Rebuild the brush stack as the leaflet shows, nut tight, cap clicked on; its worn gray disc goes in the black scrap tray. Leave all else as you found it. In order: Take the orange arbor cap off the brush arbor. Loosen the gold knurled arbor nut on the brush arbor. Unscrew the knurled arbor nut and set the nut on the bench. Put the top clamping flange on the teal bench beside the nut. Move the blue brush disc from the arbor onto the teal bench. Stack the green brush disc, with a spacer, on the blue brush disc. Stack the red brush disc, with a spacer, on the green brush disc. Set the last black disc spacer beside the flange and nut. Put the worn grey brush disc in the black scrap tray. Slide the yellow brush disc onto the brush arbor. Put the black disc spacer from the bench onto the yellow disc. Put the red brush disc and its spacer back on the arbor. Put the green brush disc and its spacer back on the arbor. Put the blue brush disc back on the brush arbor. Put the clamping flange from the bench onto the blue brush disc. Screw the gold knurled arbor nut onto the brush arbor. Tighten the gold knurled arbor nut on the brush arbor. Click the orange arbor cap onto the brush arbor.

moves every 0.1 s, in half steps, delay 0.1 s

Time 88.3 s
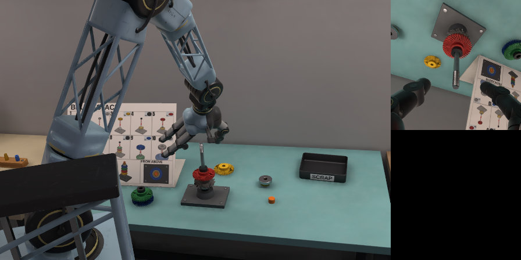C528 R491691585491589545402500479083t500446676i530622659m500552678r470619662e473543482

R498606500r500503497e581566539
R498590498r500506494e560556538
R498562498e539540529
R500534498t500501500i500502498m500499500e520522515
R500514498t500504500m500496500e507508507
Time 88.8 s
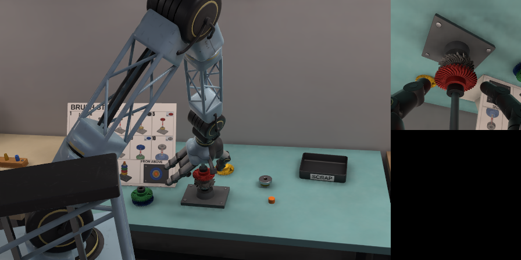C528 R490716585491589545402500479083t500446676i530622659m500552678r470618663e493558490

R500506500t500508500m500492500e503504506
R500504500t500510500i500503497m500495500e501502504
Rt500504500i500503498m500495500r500505495e500500502
Rt500507499i500499500m500487498r500502498
Rt500512498i500496504m500478496r500499501
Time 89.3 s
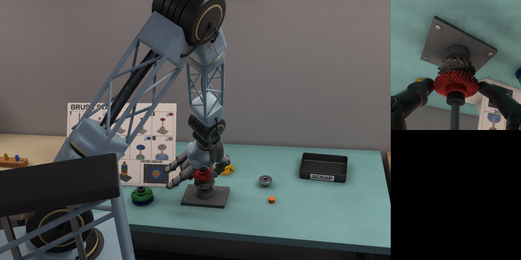C528 R491718585491589545402501480070t500453676i530622660m500547678r470619662e494559491

Rt500514498i500492506m500477496r500495504
R500494500t500516498i500492506m500476496r500494504
R498478500i500492506r500494504
R498454498i500492505r500494504
R498424498t500516497i500492505r500492505
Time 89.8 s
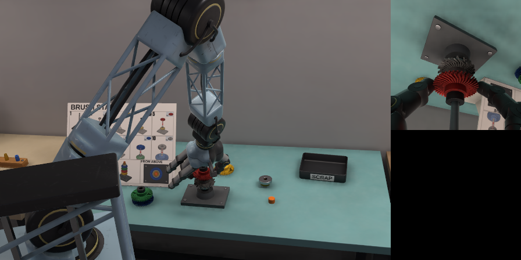C528 R490716585491589545402500480067t500454676i530613666m500544678r470611668e493558491

R500402500i500492505
R500390500i500492505r500495503
R500388500i500492504r500496502
R498396500
R496410501i500496502r500497501
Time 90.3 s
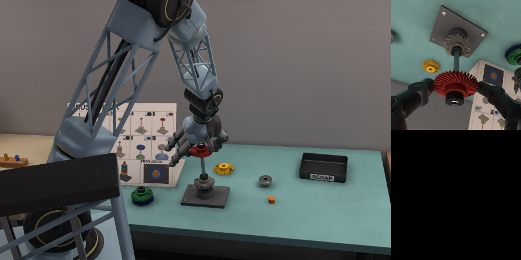C528 R490693585492589545402501480067t500454676i530601674m500544678r470603673e478544479

R484434500i500496502r500497501
R468460501m500476495r500497501
R436488501r500496502
R410508503
R395524503
